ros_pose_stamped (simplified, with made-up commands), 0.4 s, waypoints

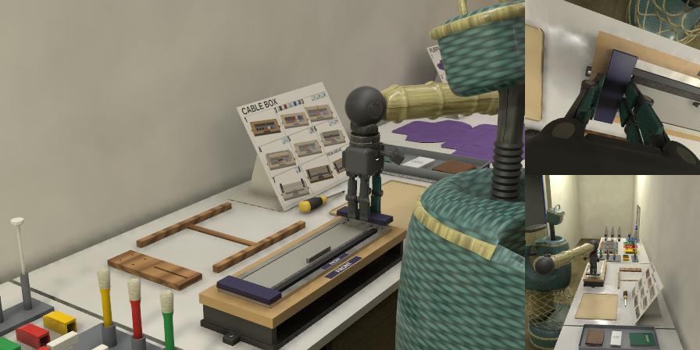R 516 -157 114, -1 0 -100, -27 96 0, 35. Base. Camera -620 964 698, 77 -57 -30, -60 -80 -2
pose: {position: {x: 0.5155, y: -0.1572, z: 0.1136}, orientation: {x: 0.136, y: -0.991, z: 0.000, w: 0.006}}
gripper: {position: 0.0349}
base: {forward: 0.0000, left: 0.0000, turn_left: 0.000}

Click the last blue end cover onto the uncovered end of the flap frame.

pose: {position: {x: 0.5154, y: -0.1572, z: 0.1103}, orientation: {x: 0.137, y: -0.991, z: 0.001, w: 0.006}}
gripper: {position: 0.0252}
base: {forward: 0.0001, left: 0.0001, turn_left: 0.000}
